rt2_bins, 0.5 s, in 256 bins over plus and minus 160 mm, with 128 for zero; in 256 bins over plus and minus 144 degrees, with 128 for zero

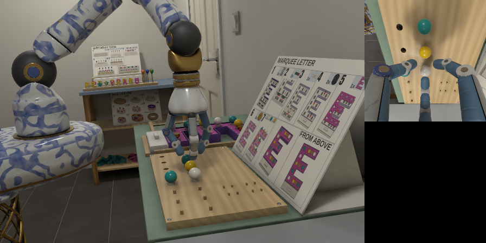R 302 -370 63, 0 1 -100, 58 -81 -1, 35, tips 0 -26 146, 22 13 146, -22 13 146. Base. Camera -128 -1035 304, 51 83 -21, 84 -54 -7

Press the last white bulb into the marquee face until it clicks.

0 119 109 121 128 128 131 191 128 128 128 128 128 128 128 128 128 128 128 128
